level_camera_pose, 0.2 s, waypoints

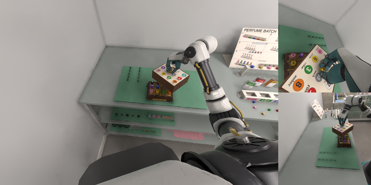R 189 465 505, 0 100 1, -69 0 72, 4, tips 15 37 124, 25 58 125, 6 55 125, -10 43 56, -22 42 51. Base. Camera 673, 0 80 60, 100 0 0
R547616376500600501431500572004t500500500i500500500m500500500r500500500l500500500 B500500500

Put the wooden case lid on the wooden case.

R540619374500600501411500547000t501512496i498491497m500495498l501499501
